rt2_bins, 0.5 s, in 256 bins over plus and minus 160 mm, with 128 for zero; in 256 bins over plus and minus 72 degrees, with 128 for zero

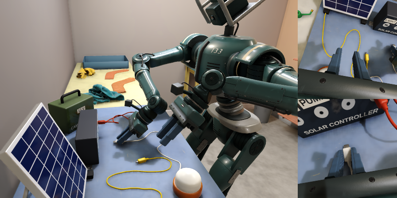R 517 55 20, 70 -12 -71, -17 -98 0, 17. L 437 300 166, 64 -6 -76, -10 -100 0, 25. Base. Camera 639 756 490, -30 -87 -38, -95 32 2

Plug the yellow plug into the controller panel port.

0 104 104 154 141 128 141 255 128 128 128 128 128 128 197 128 128 128
